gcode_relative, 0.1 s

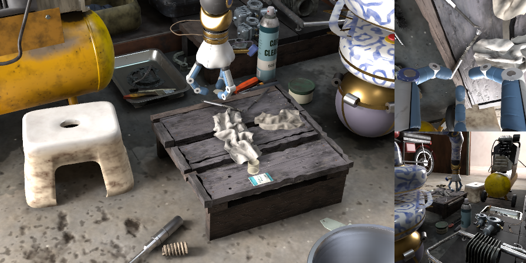R 466 370 166, -1 0 -100, 9 100 0, 32, tips 0 -24 133, 21 12 133, -21 12 133. Camera 96 1544 949, 27 -76 -59, -94 -33 0

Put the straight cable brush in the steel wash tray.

G91 G1 X-1.3 Y-0.8 Z-8.5 A0.0 B0.0 C0.5 S32.4
